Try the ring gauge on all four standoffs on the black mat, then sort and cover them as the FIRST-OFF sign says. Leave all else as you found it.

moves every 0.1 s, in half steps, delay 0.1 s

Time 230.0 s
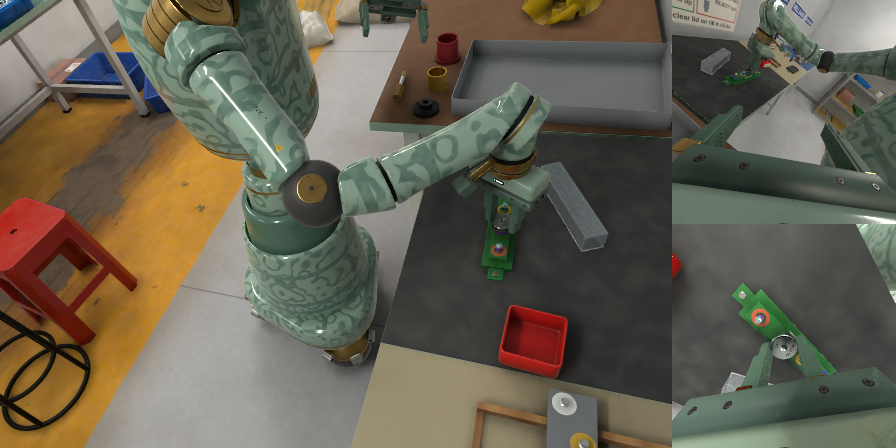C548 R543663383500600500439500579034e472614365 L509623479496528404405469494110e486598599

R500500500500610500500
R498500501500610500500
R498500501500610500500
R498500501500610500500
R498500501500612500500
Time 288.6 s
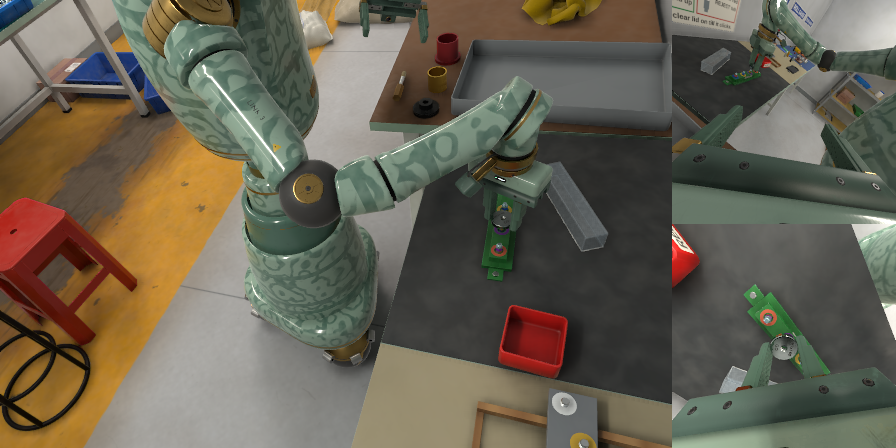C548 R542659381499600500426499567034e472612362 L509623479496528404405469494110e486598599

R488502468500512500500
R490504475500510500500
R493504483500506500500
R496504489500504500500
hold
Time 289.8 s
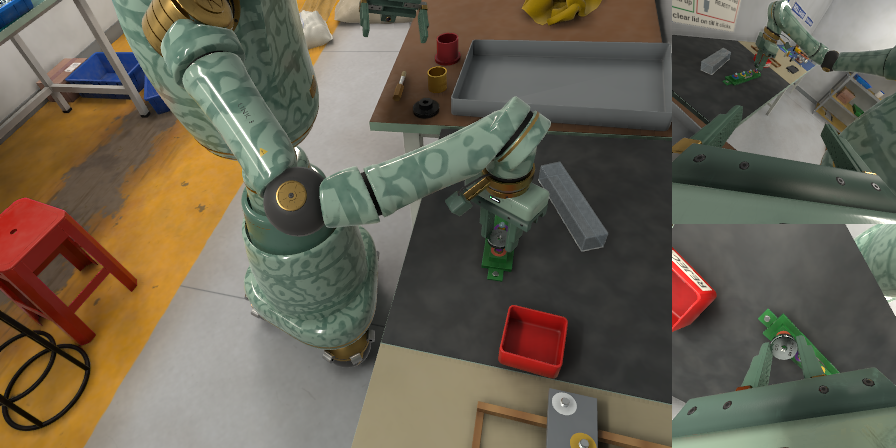C548 R539660372499600501434499575034e467611359 L509623479496528404405469494110e486598599

R501508502
R500508500
R500508500
R500506500
R498504501
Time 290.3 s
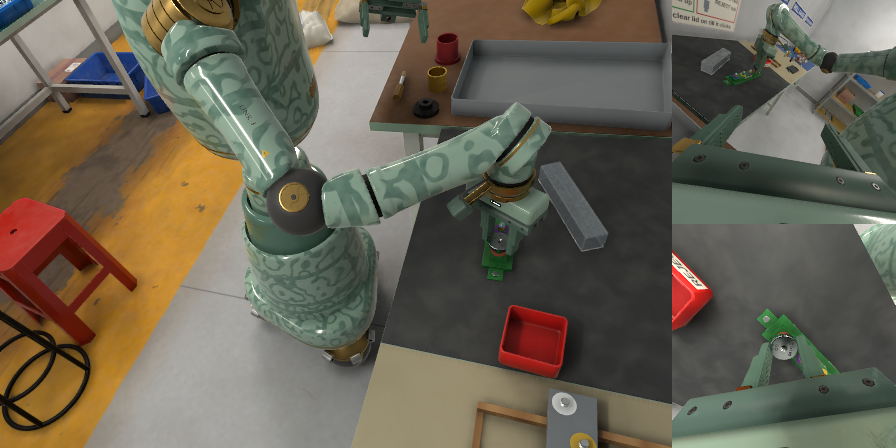C548 R539663372499600501434499575034e468613361 L509623479496528404405469494110e486598599

R498504501
hold
hold
hold
R500506500500524500500
R500506500500568500500
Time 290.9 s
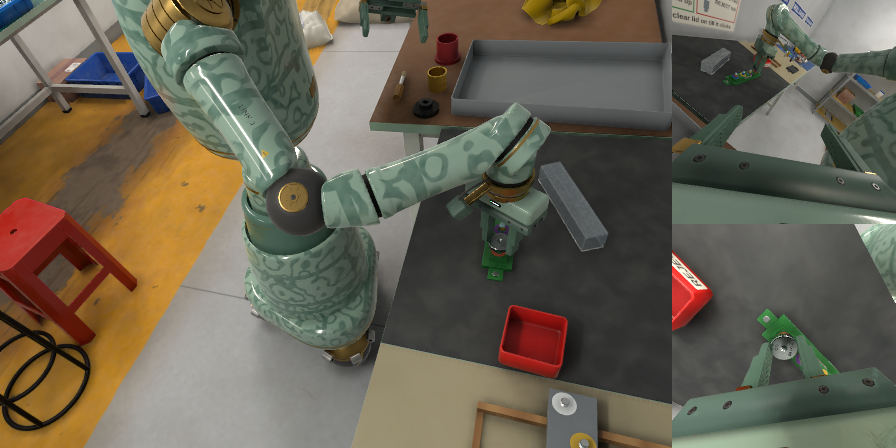C548 R539663372499600501434499575034e468613361 L509623479496528404405469494110e486598599

R498506501500600500500
R498508501500612500500
R498508501500614500500
R498508501500612500500
R498508501501612502500
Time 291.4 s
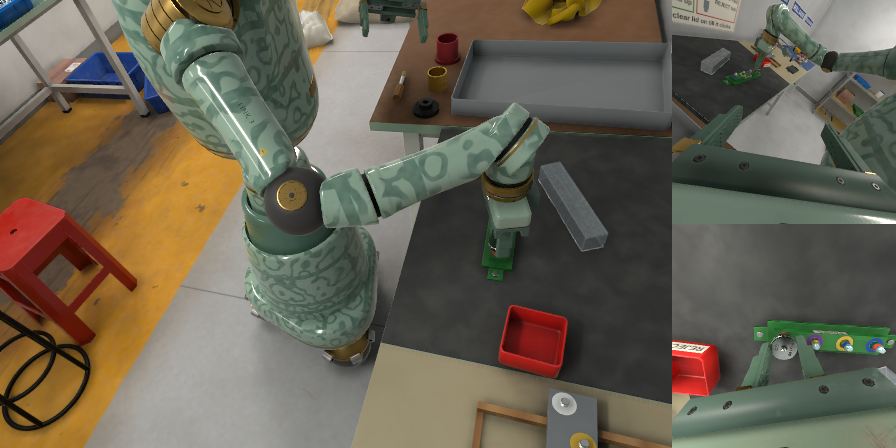C548 R539663372500600500513500599034e467612360 L509623479496528404405469494110e486598599

R498508501501614502500
R498508501501596502500
R499508503500566500500
R499508503500546500500
R499508503501538502500
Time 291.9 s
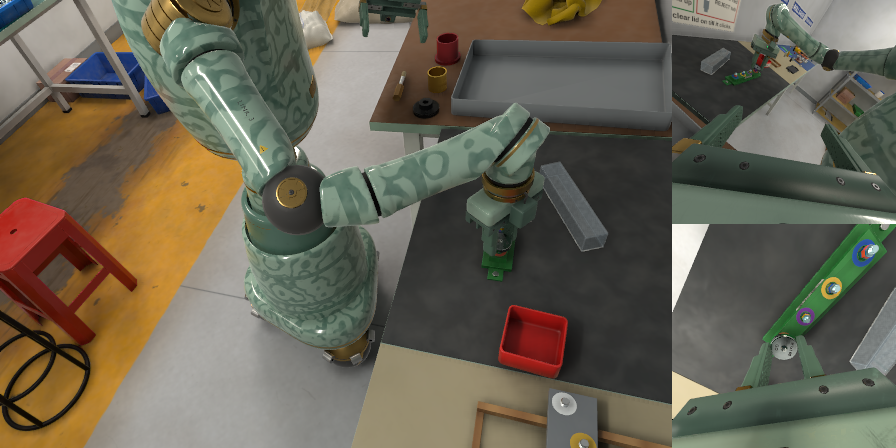C548 R539663372500600500585500553034e468610359 L509623479496528404405469494110e486598599

R498508501501538502500
R498508501500538500500
R498508501500554500500
R499508503501582502500
R499508503501604502500
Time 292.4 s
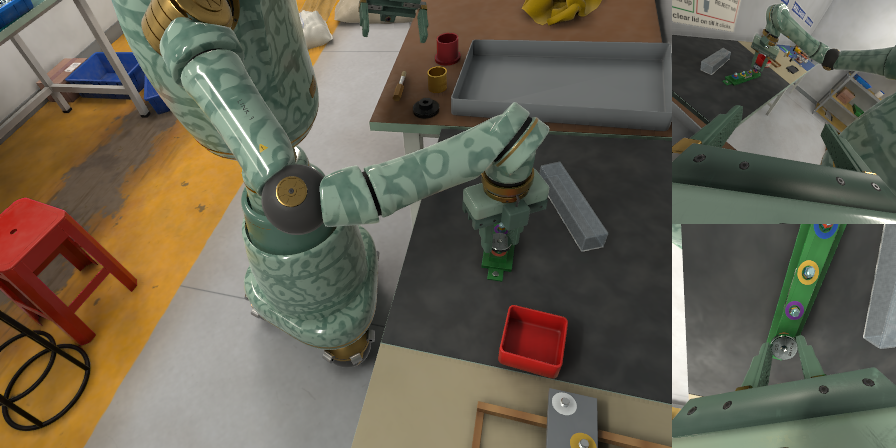C548 R539663372500600500599500516034e468609358 L509623479496528404405469494110e486598599

R499508503500612500500
R499508503502612499500
R499508503502612499500
R499508503501612502500
R501508502501612502500
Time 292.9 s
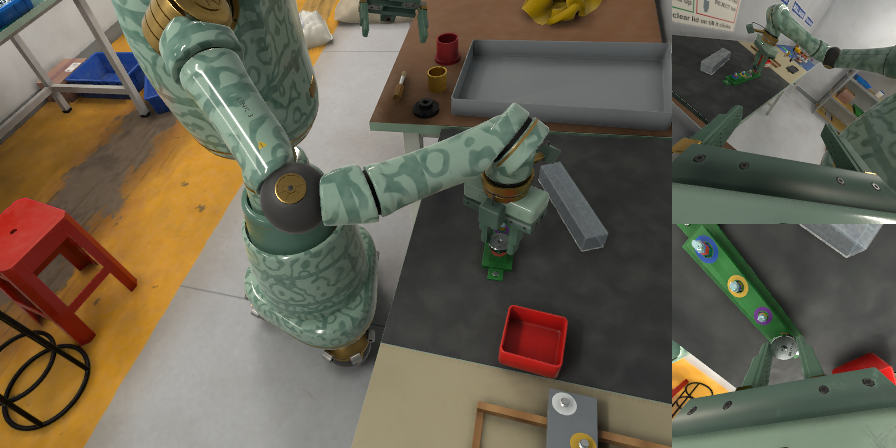C548 R539663372500600500566500425034e468607357 L509623479496528404405469494110e486598599

R501508502502612499500
R499508503502612499500
R501508502500612500500
R501508502500612500500
R501508502502612499500
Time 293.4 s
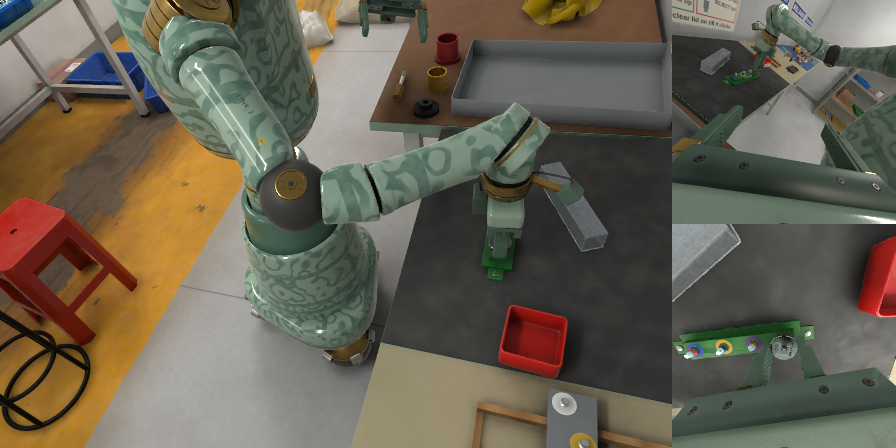C548 R539663372500600500479500402034e468605356 L509623479496528404405469494110e486598599

R501508502502612499500
R501508502502612499500
R501508502500614500500
R501508502500614500500
R501508502502612499500
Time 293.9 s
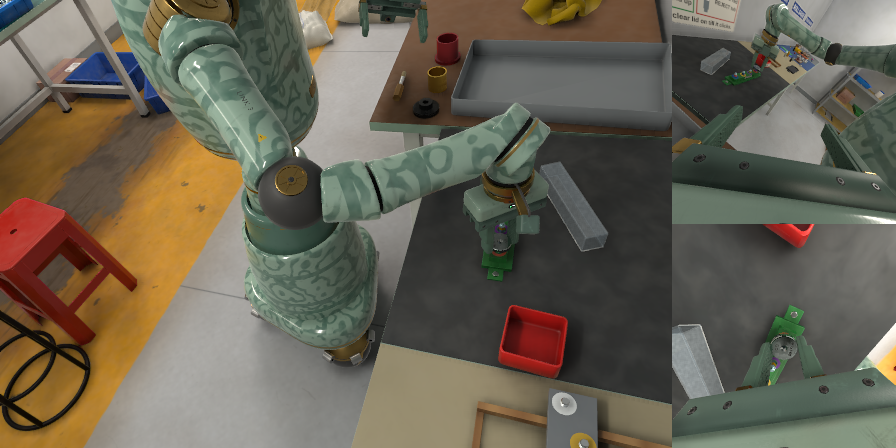C548 R539663372499600500402499479034e469604355 L509623479496528404405469494110e486598599

R499508503502586499500
R499508503500544500500
hold
hold
hold
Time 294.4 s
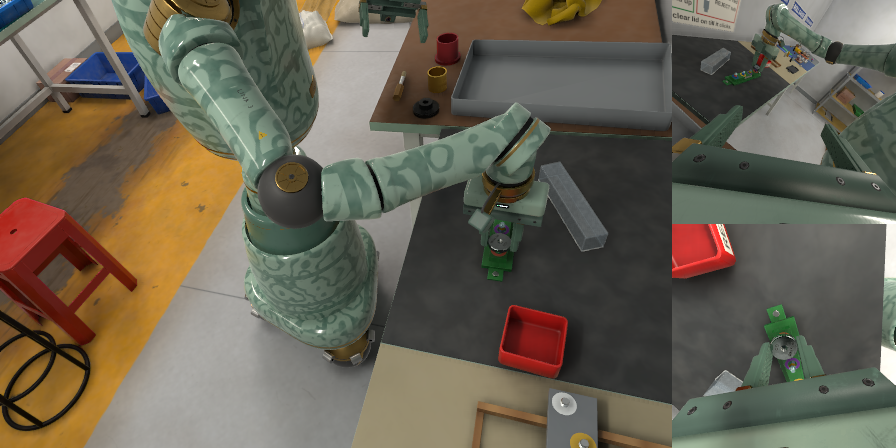C548 R539663372499600500408499539034e469603355 L509623479496528404405469494110e486598599

R500502500
R501502502502500499512
hold
R498502501500490500500
R498500501500452500500
R498500501500412500500
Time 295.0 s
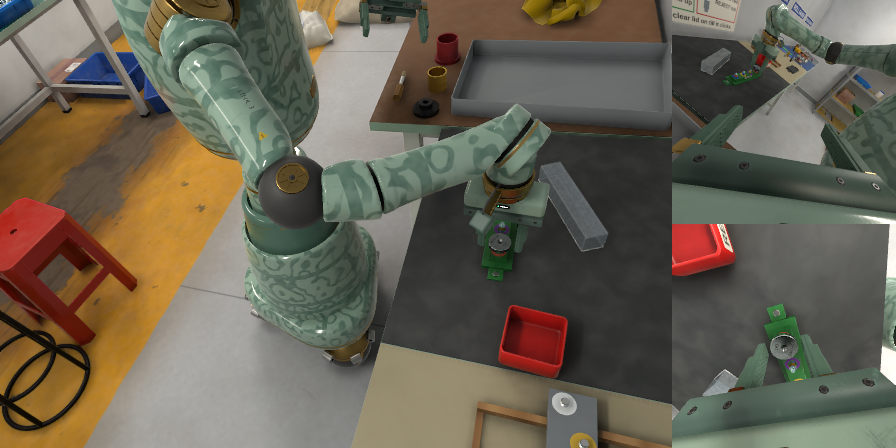C548 R539663372500600501407499536046e469603355 L509623479496528404405469494110e486598599

R500500500500394500500
R500498500500390500500
R499498498500390500500
R499500498500388500500
R498500501500388500500
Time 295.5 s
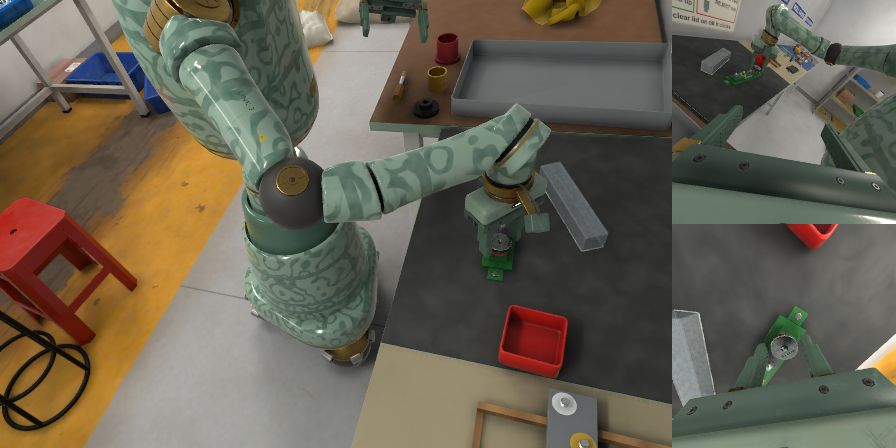C548 R539663372499600501416500446046e469604355 L509623479496528404405469494110e486598599

R498500501500390500500
R500500500500390500500
R500500500500390500500
R500498500500390500500e499512505
R498498501500390500500
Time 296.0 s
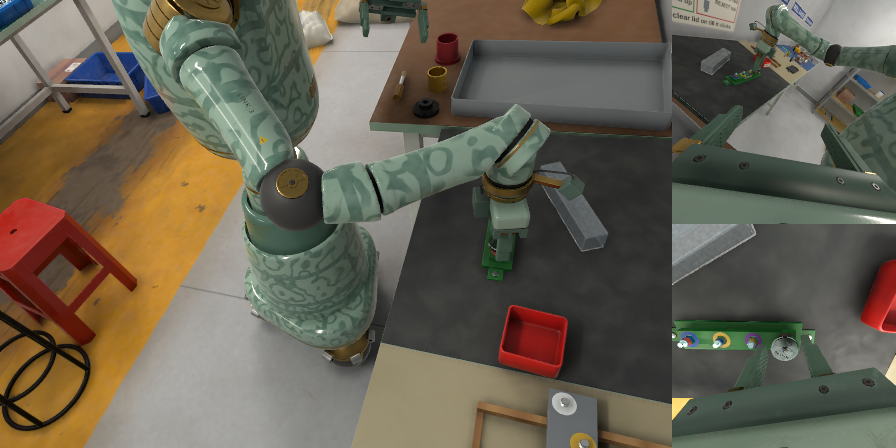C548 R539663372499600500503500400046e468605356 L509623479496528404405469494110e486598599

R498500501500390500500
R500500500500388500500
R500500500500388500500
R499498498500390500500
R499498498500390500500
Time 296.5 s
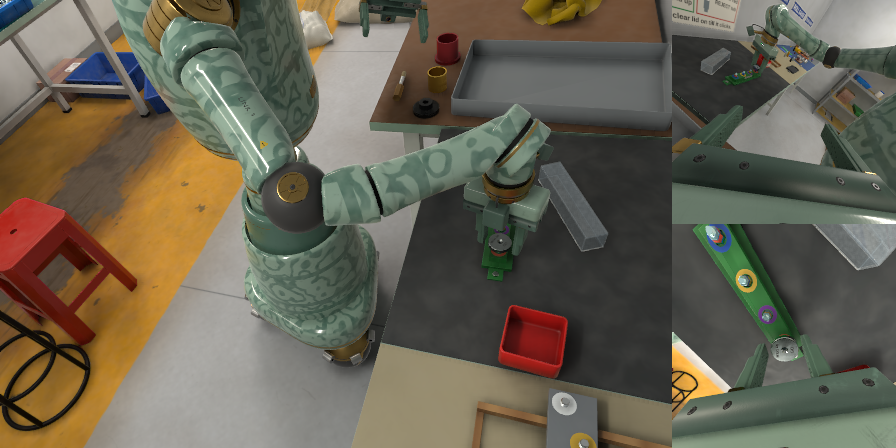C548 R539663372499600501588501452046e468607357 L509623479496528404405469494110e486598599

R498500501500390500500
R498500501502390499500
R500500500502390499500
R500500500500390500500
R500498500499390498500e500512507
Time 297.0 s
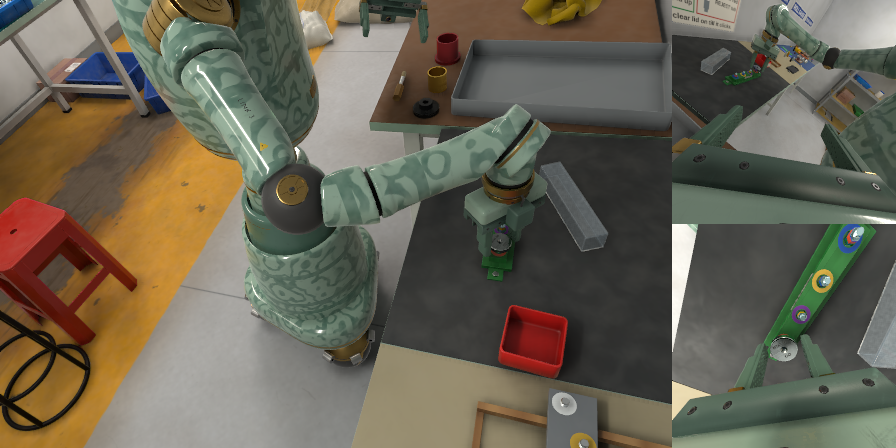C548 R539663372499600501586500551046e468608358 L509623479496528404405469494110e486598599

R500498500499390498500
R498500501500388500500
R498500501500390500500
R500500500500390500500
R499498498500390500500
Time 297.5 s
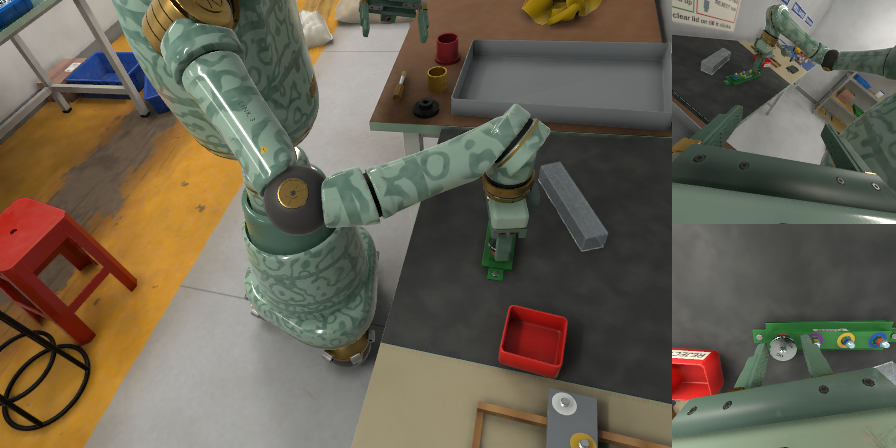C548 R539663372499600500500500600046e468610359 L509623479496528404405469494110e486598599

R499498498500396500500
R500500500502434499500
hold
hold
R498498501500500500500
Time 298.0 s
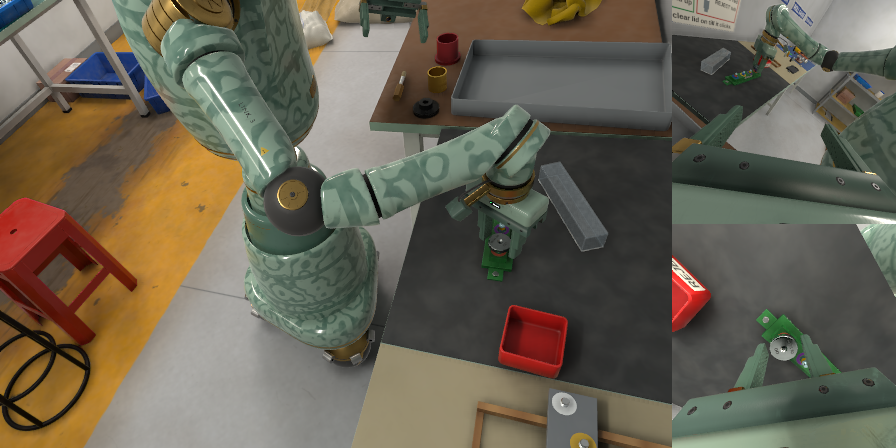C548 R539663372500600501435499576046e468611359 L509623479496528404405469494110e486598599

hold
hold
R500496500500500500478
R500496500500502500500
R498498501500510500500
R498498501500548500500
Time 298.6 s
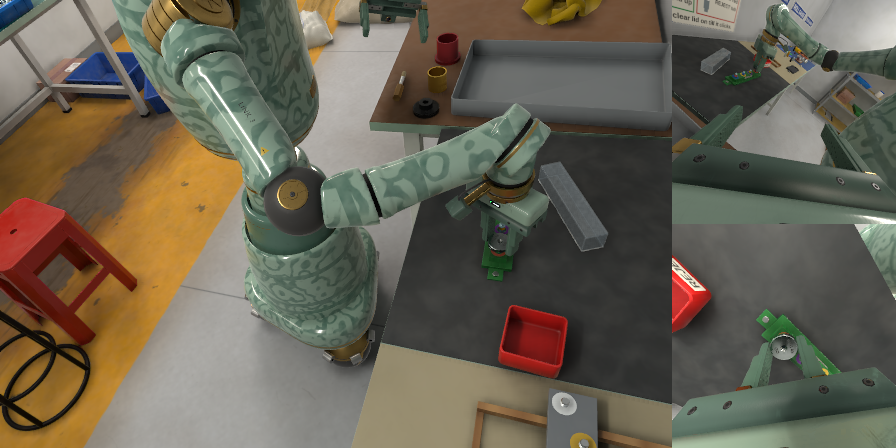C548 R539663372500600501436499577035e468611359 L509623479496528404405469494110e486598599

R500498500500588500500
R500498500500606500500e503498501
R500498500500610500500
R498498501498610501500
R498498501500610500500
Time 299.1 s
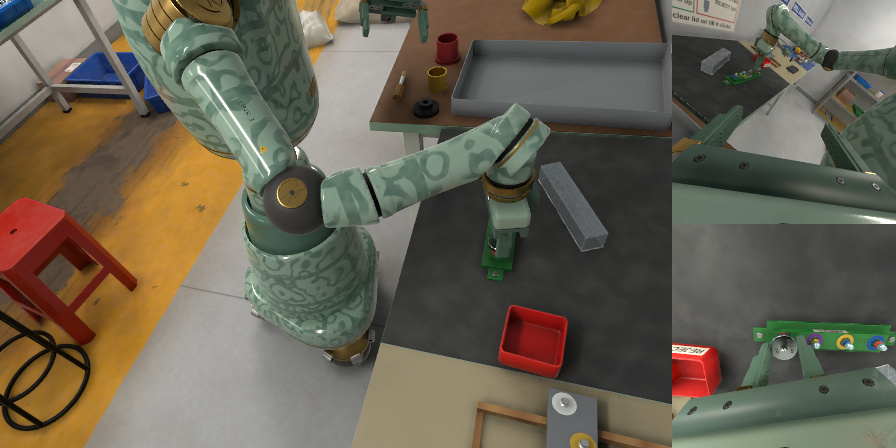C548 R539663372500600501516499599034e468610359 L509623479496528404405469494110e486598599

R498498501500610500500
R498498501501610502500
R499498503501610502500
R499500503500610500500
R499498503500610500500
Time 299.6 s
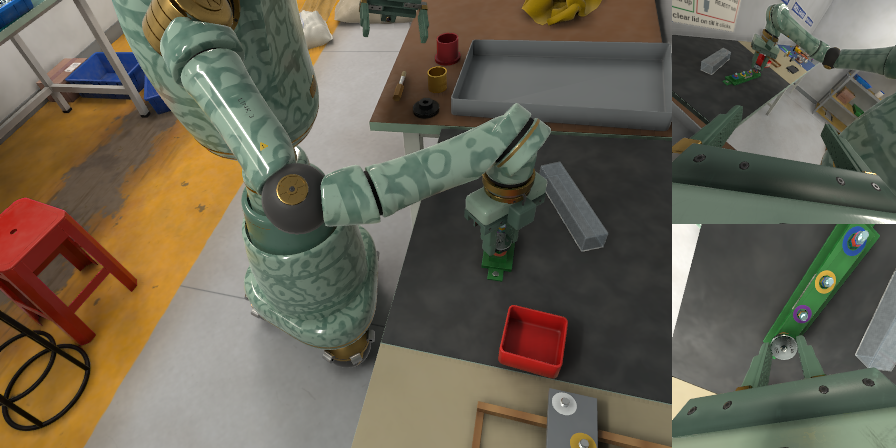C548 R539663372499600500593500537034e468608358 L509623479496528404405469494110e486598599

R499498503500612500500
R499498503502610499500
R499498503502610499500e500500500
R499498503503610501500
R499498503501610502500
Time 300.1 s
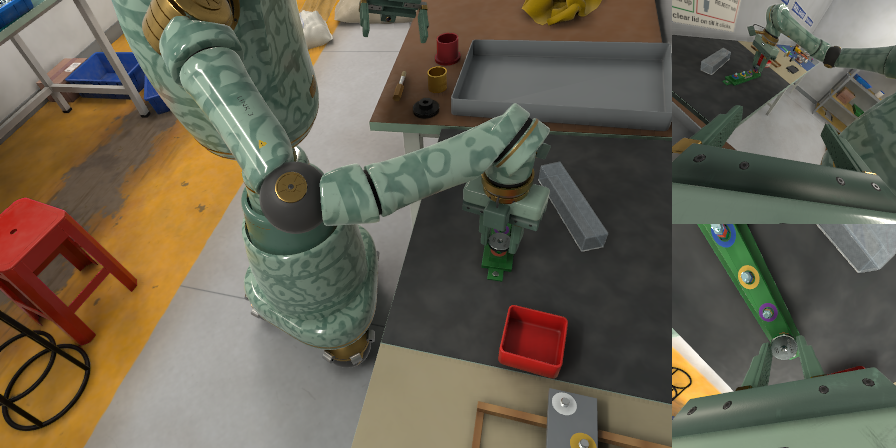C548 R539663372500600500585500448034e468607357 L509623479496528404405469494110e486598599

R499498503500610500500
R501498502500612500500
R501498502502612499500
R501498502502610499500
R501498502500610500500
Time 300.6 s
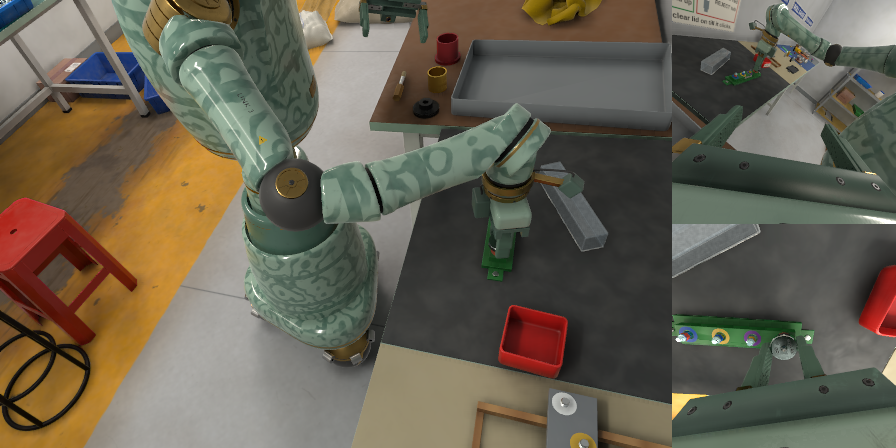C548 R539663372499600501488500401034e468605356 L509623479496528404405469494110e486598599

R501498502500612500500
R501498502499610498500
R501498502499610498500
R501498502502610499500
R501498502502610499500
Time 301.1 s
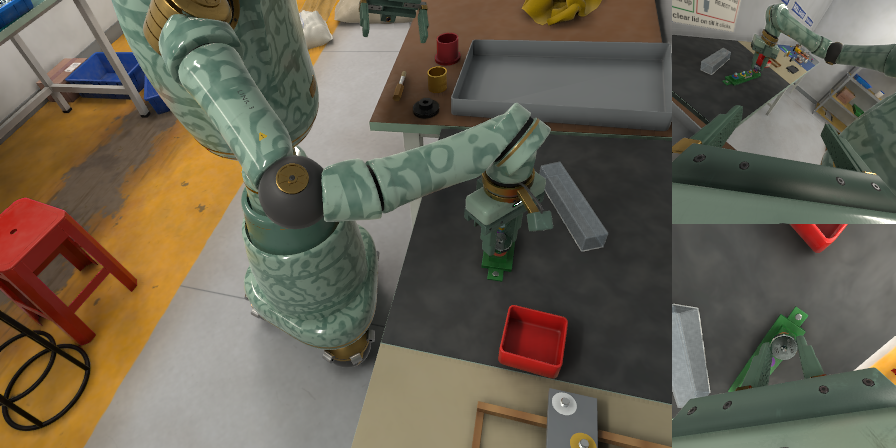C548 R539663372499600500408499460034e469603355 L509623479496528404405469494110e486598599

R501498502499610498500
R500498500499604498500
R500498500500566500500
hold
hold
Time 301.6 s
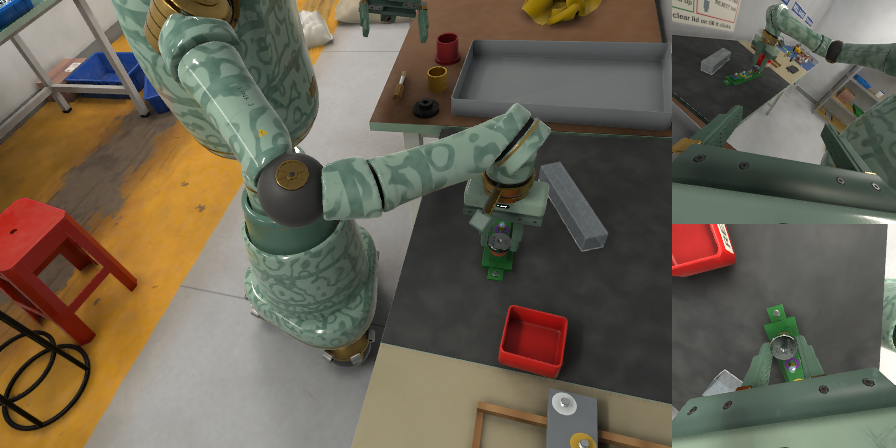C548 R539663372499600500408499539034e469601355 L509623479496528404405469494110e486598599

hold
R500500500502500499512
R500500500502490499500
R498500501500452500500
R498498501499412498500e498512504
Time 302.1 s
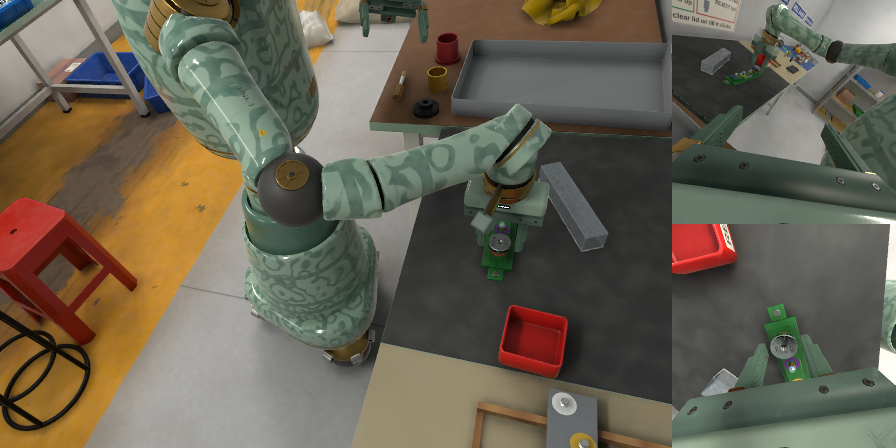C548 R539663372499600501405499532046e469601355 L509623479496528404405469494110e486598599

R500498500499394498500
R500500500500390500500
R500500500500390500500
R498500501500390500500
R498498501500390500500
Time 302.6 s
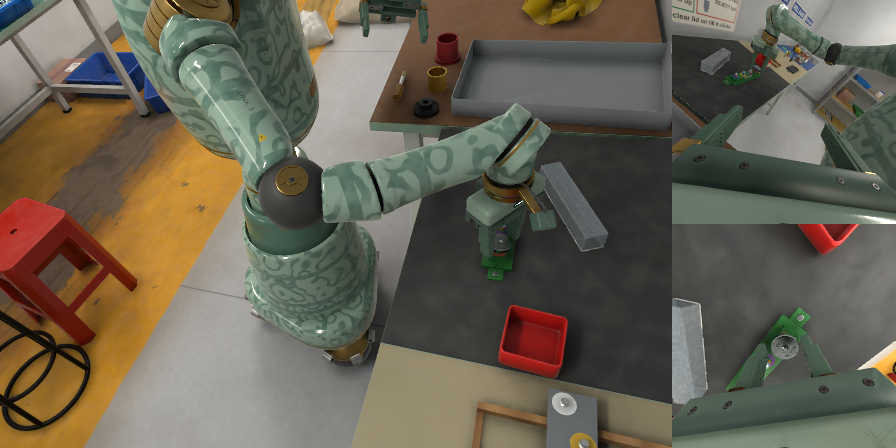C548 R539663372500600501421500438046e468604355 L509623479496528404405469494110e486598599

R500498500500388500500
R499500498500390500500
R499500498500390500500
R498498501500388500500
R498498501500390500500
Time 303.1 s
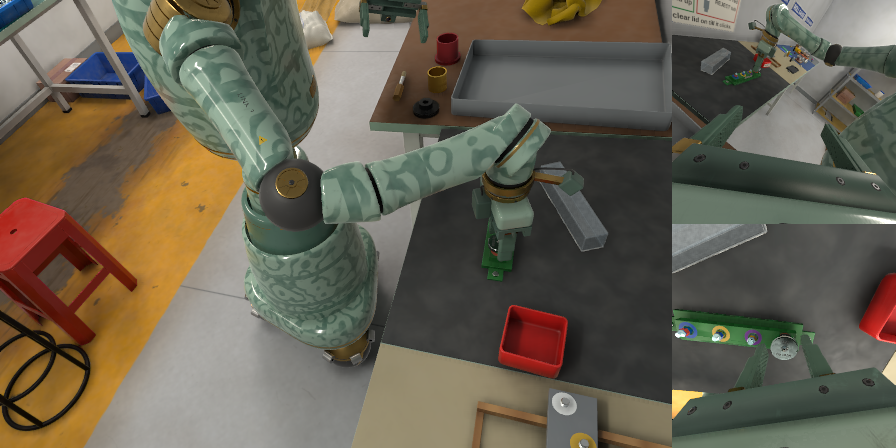C548 R539663372499600501514501401046e468605356 L509623479496528404405469494110e486598599

R500500500500390500500
R500500500500390500500e499512505
R500500500500390500500
R498500501500390500500
R500498500499390498500
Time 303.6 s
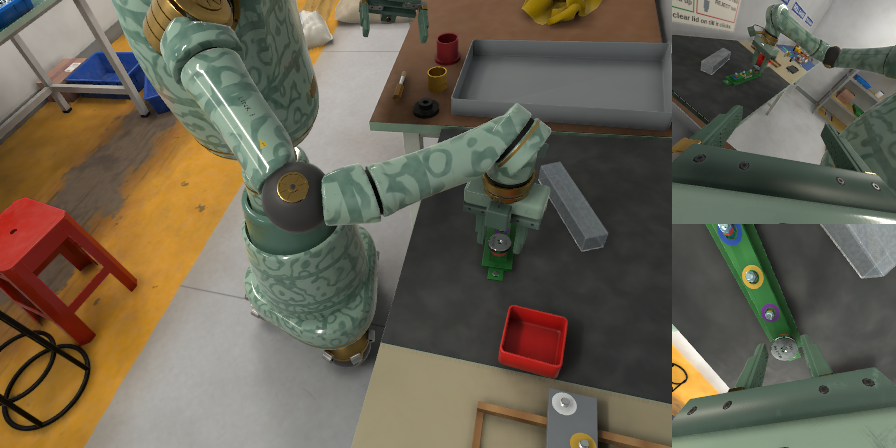C548 R539663372499600501592501461046e468607357 L509623479496528404405469494110e486598599

R500498500500390500500
R499498498500388500500
R500500500502390499500
R498500501502390499500
R498500501500390500500
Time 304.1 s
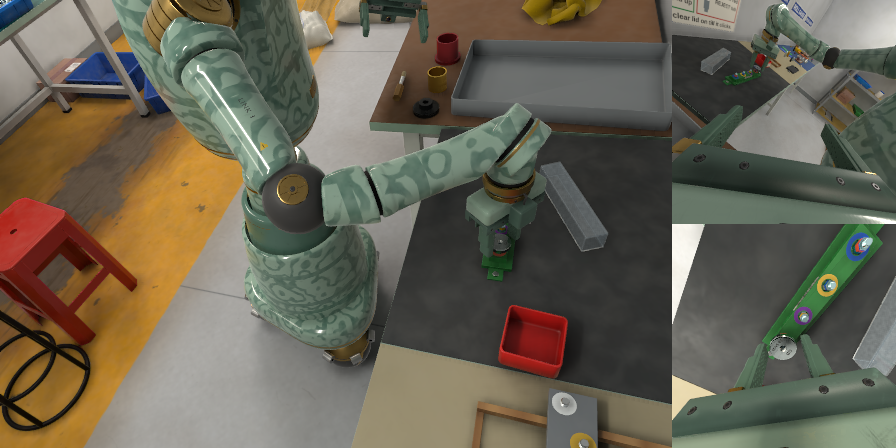C548 R539663372499600501580500559046e468608358 L509623479496528404405469494110e486598599

R500498500499390498500e498512508
R500498500499390498500
R498500501500390500500
R499500498500390500500
R500498500500390500500
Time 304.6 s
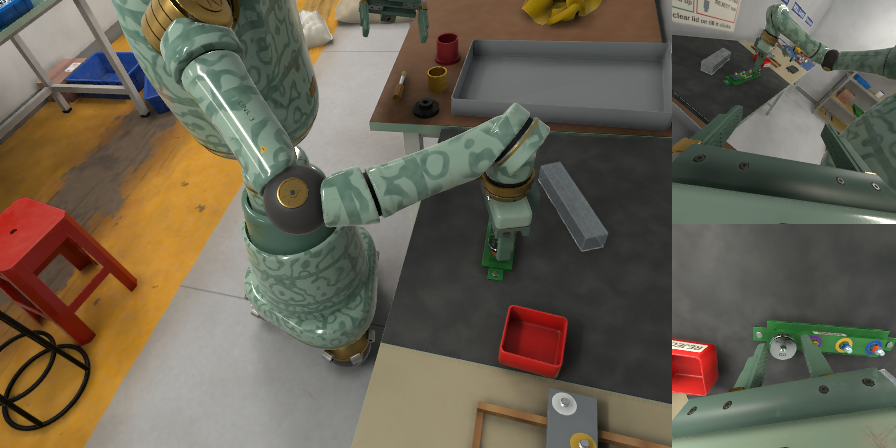C548 R539663372499600500490500599046e468610359 L509623479496528404405469494110e486598599

R500498500500396500478
R498500501500436500500
R498500501500486500500
R498500501500544500500
R498500501500588500500
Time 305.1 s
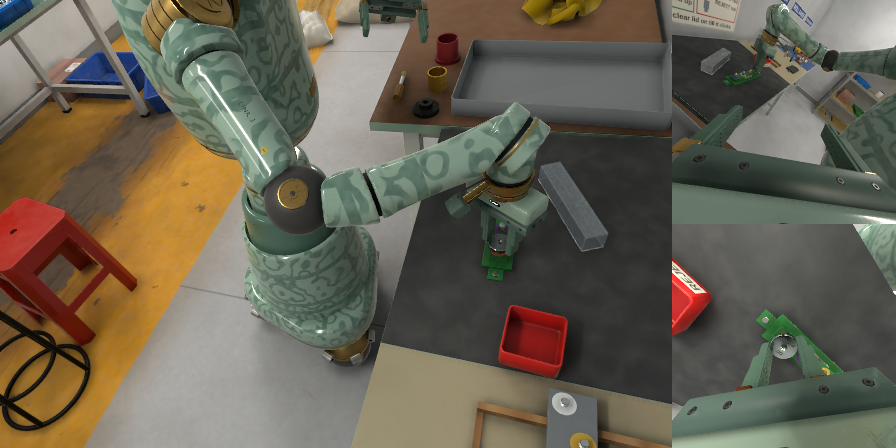C548 R539663372500600500437500578034e468611359 L509623479496528404405469494110e486598599

R498500501500608500500
R498500501502612499500
R498500501502612499500
R498500501501610502500e503502501
R499500503501610502500
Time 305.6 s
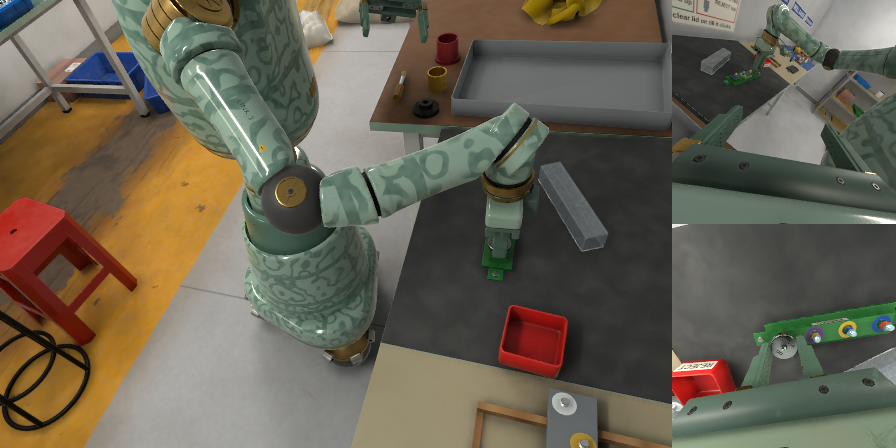C548 R539663372500600500536499593034e467609358 L509623479496528404405469494110e486598599

R499500503501610502500
R499500503500610500500
R499500503500612500500
R499500503500610500500
R499500503502604499500
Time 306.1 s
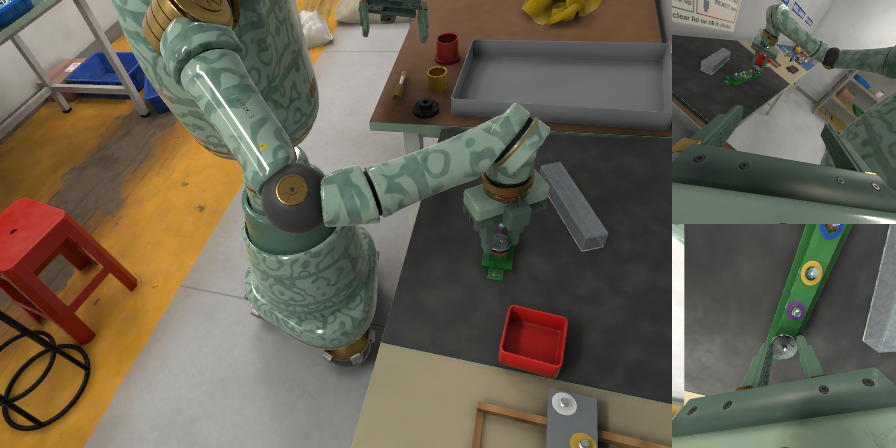C548 R539663371500600500599500516034e468608357 L509623479496528404405469494110e486598599

R499500503502580499500
R499500503503552501500
R499500503501538502500
R499500503500536500500
R499500503500536500500
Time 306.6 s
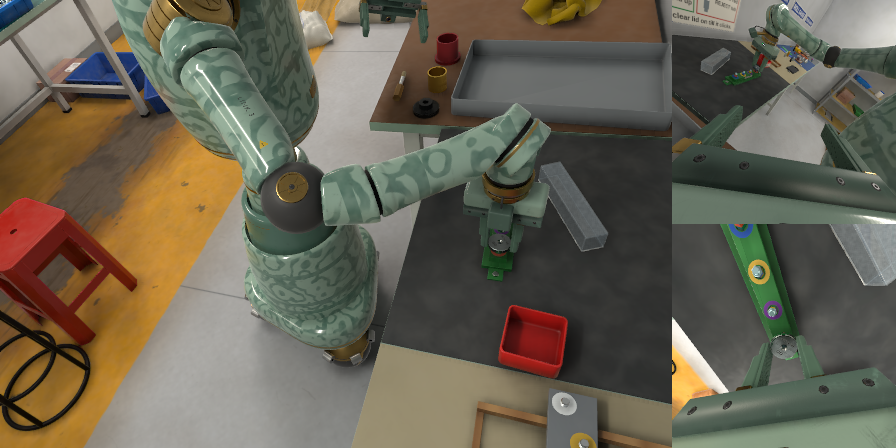C548 R539663371499600500590501457034e468607357 L509623479496528404405469494110e486598599

R499500503502542499500
R502500503502568499500
R502500503500594500500
R501500502500606500500
R501500502502610499500
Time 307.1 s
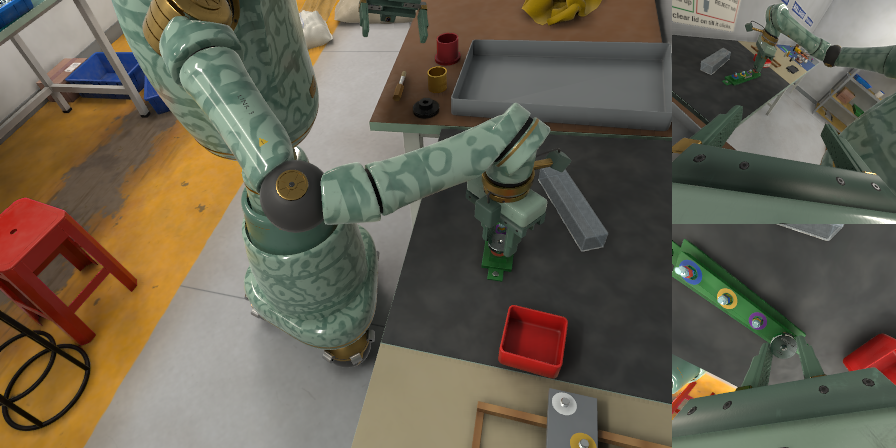C548 R539663372499600500556500417034e468606356 L509623479496528404405469494110e486598599

R501500502502610499500
R501500502502610499500
R501500502500612500500e498500501
R501500502500610500500
R501500502499610498500
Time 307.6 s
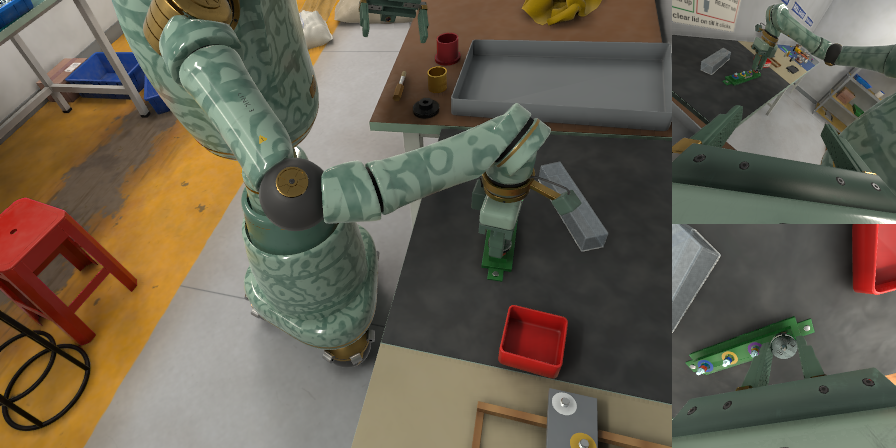C548 R539663372499600500457500410034e469604356 L509623479496528404405469494110e486598599

R501500502501610497500
R500500500502610499500
R500500500500610500500
R500500500500610500500
R500500500500604500500
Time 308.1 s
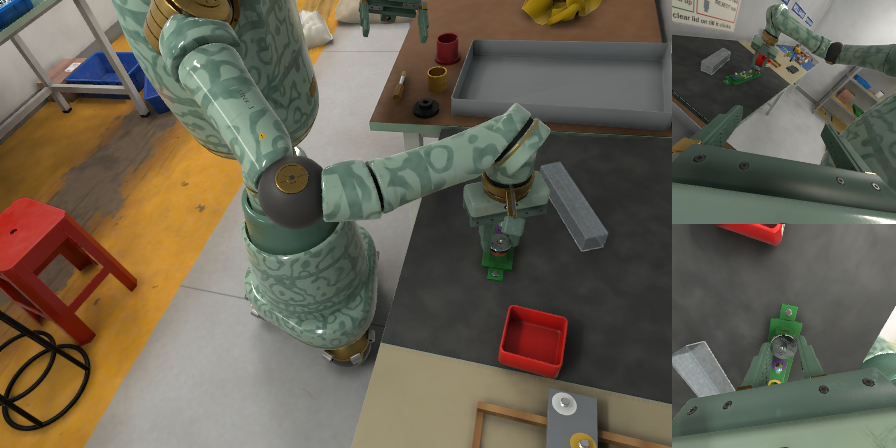C548 R539663372499600500400499501034e469603355 L509623479496528404405469494110e486598599

R500500500500566500500
hold
hold
hold
R500500500500500500512
R500500500500492500500
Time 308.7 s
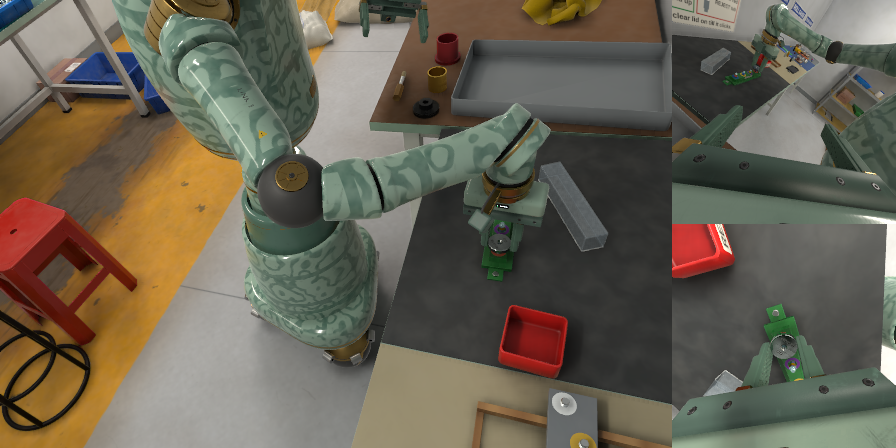C548 R539663372499600501408499539034e469602355 L509623479496528404405469494110e486598599

R500500500500452500500
R498500501500412500500
R498500501500392500500
R500498500500390500500
R500498500500390500500
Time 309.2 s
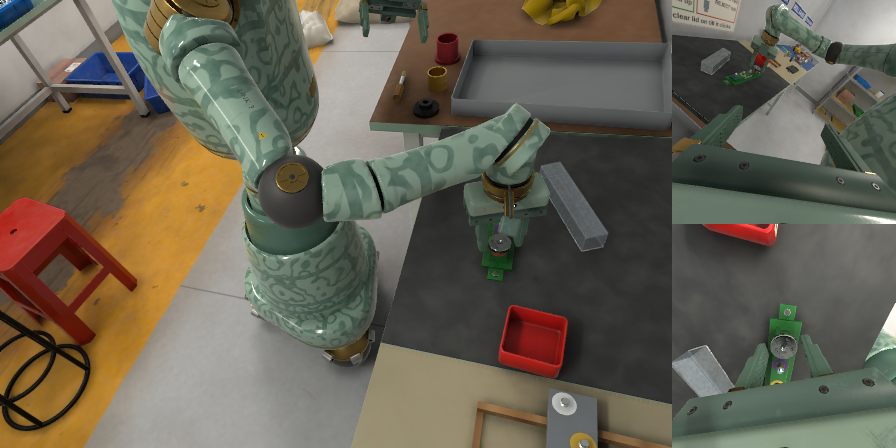C548 R539663372499600500401499485046e469603355 L509623479496528404405469494110e486598599

R500500500502388499500
R498500501500390500500e498512504
R497500499500390500500
R500500500500388500500
R500498500500390500500
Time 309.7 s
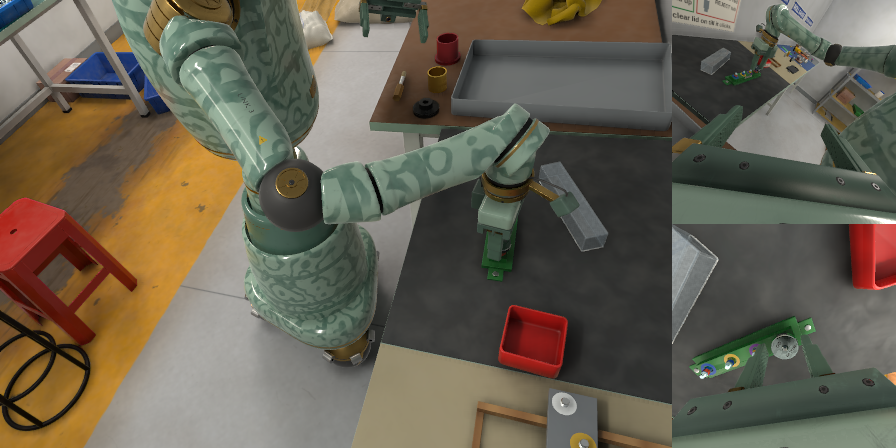C548 R539663372500600501462500407046e468605356 L509623479496528404405469494110e486598599

R498498501500390500500
R500498500500390500500
R500500500500390500500
R500500500500390500500
R498500501500390500500
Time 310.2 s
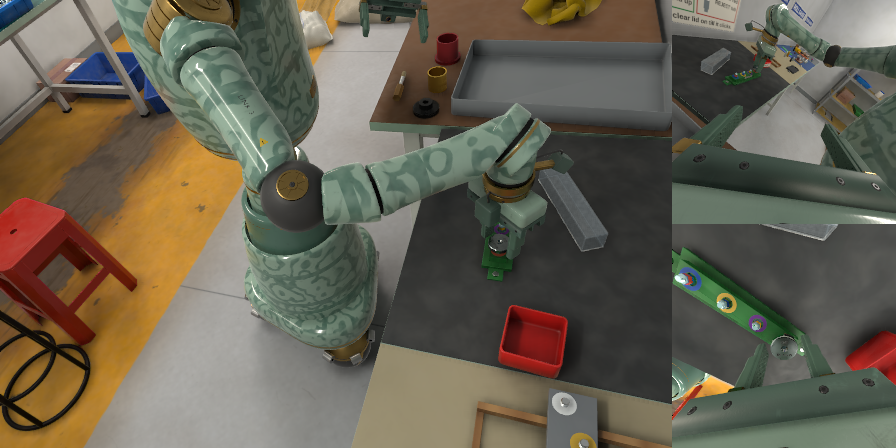C548 R539663372499600501561501420046e468606356 L509623479496528404405469494110e486598599

R497498499500390500500
R500498500500388500500e497512506
R500498500502388499500
R500500500500390500500
R499500498499390498500
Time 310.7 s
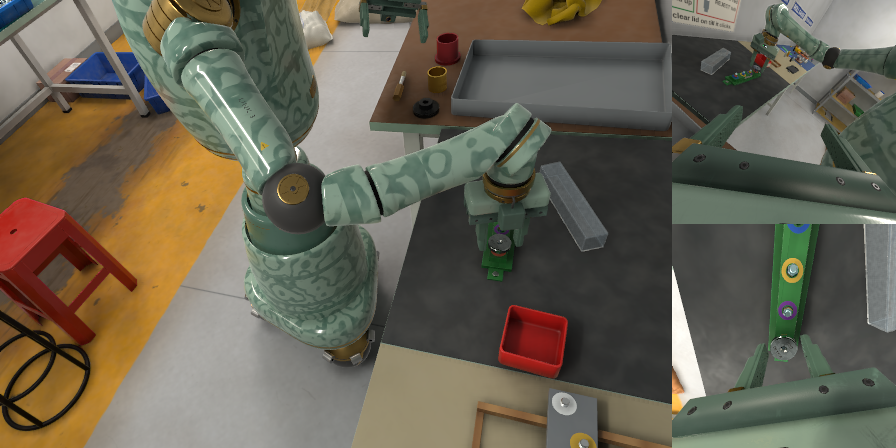C548 R539663372499600501599501512046e468608358 L509623479496528404405469494110e486598599

R500500500499390498500
R498498501500390500500
R498498501500388500500
R500500500502388499500
R500500500502390499500
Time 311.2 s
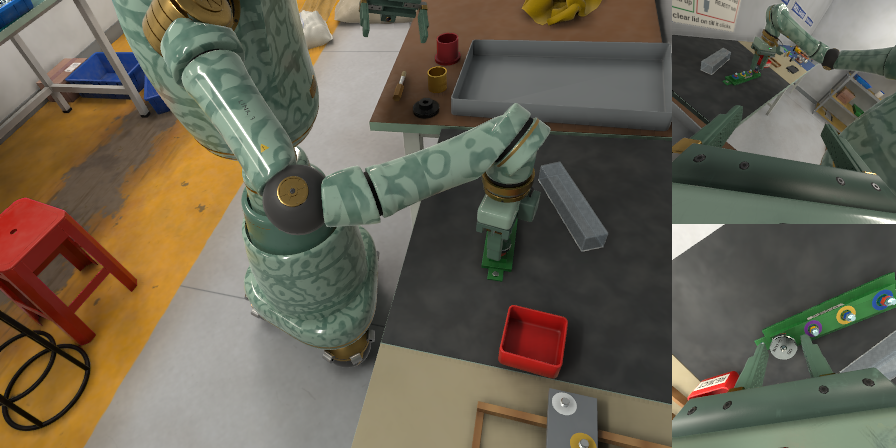C548 R539663372499600500540500592046e468609358 L509623479496528404405469494110e486598599

R498500501500390500500
R498500501500390500500e500510507
R500498500500398500478
R499498498500436500500
R500500500500486500500
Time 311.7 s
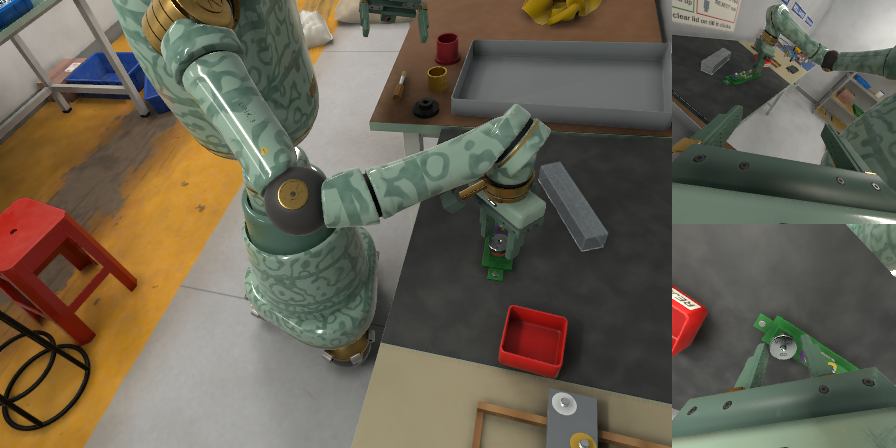C548 R539663372499600501444499583044e468611359 L509623479496528404405469494110e486598599

R500500500500544500500
R498500501500588500500
R498500501500606500500
R498500501500610500500
R498500501500612500500
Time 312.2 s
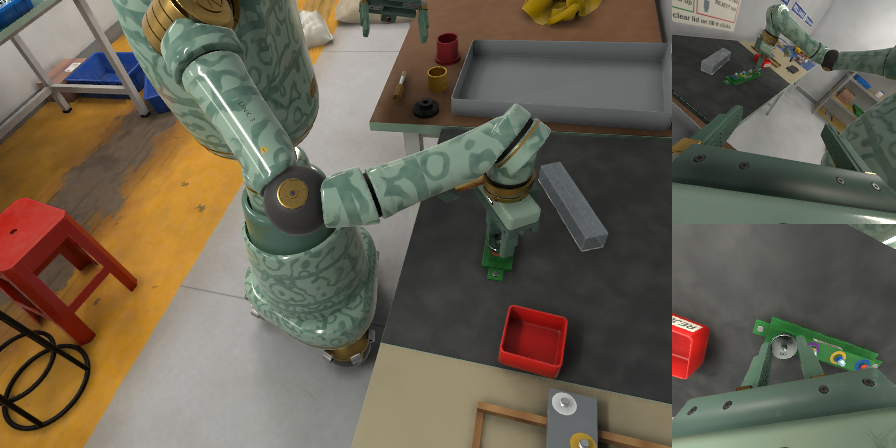C548 R539663372500600501475499597034e468610359 L509623479496528404405469494110e486598599

R498500501500610500500
R498500501501610502500
R498500501501610502500e503500501
R499500503501610502500
R499500503500610500500
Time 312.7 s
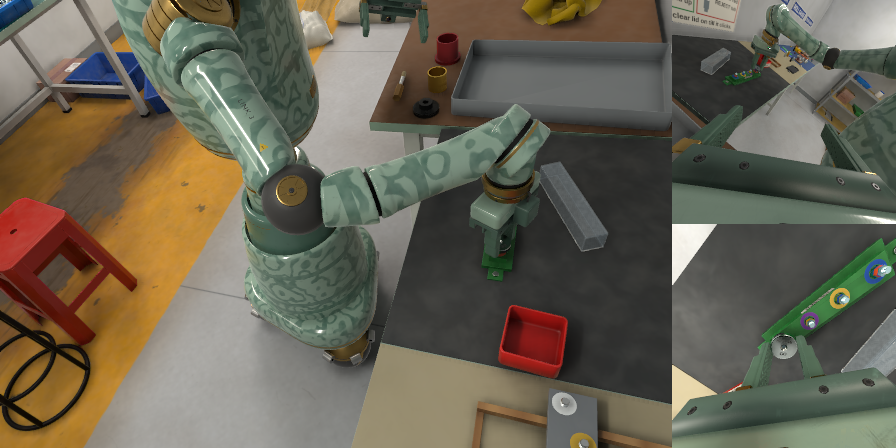C548 R539663372500600501577500563034e468609358 L509623479496528404405469494110e486598599

R499500503500610500500
R499500503501610502500
R499500503503612501500
R499500503502606499500
R499500503500580500500
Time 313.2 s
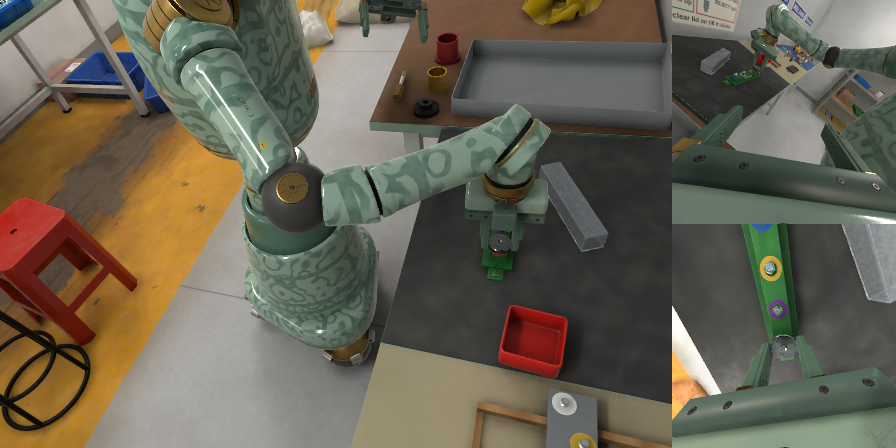C548 R539663371499600500594501465034e468607357 L509623479496528404405469494110e486598599

R499500503500552500500
R499500503502538499500
R499500503503536501500
R501500502501536502500
R502500503500540500500
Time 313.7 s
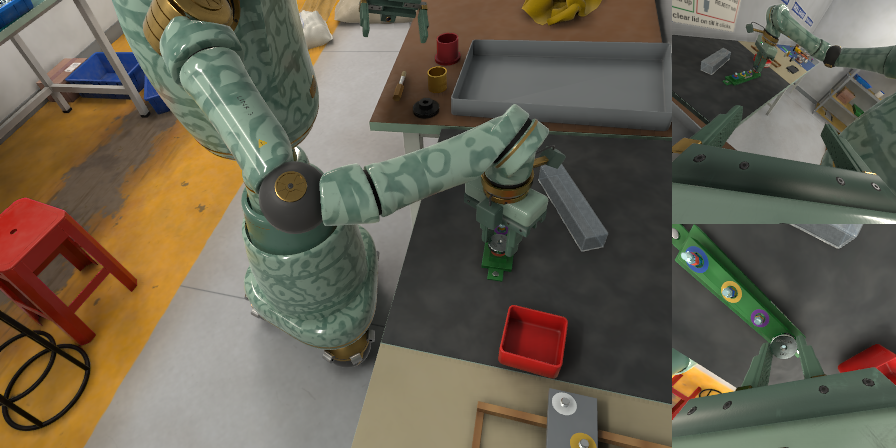C548 R539663371500600500563501422034e468606356 L509623479496528404405469494110e486598599

R499500503502566499500
R501500502502594499500
R501500502500608500500
R501500502500612500500e501500502
R501500502502612499500
